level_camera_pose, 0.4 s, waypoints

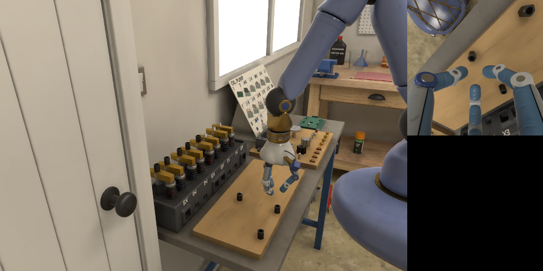R 184 492 746, 0 100 1, -97 0 24, 26, tips 0 -21 146, 19 10 146, -18 11 147. Base. Camera 594, -1 40 92, 100 3 0
R546623437500600501403500524026t500500500i500500500m500500500 B500500500

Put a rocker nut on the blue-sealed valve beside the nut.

R548626434500600500401500514026m501500500
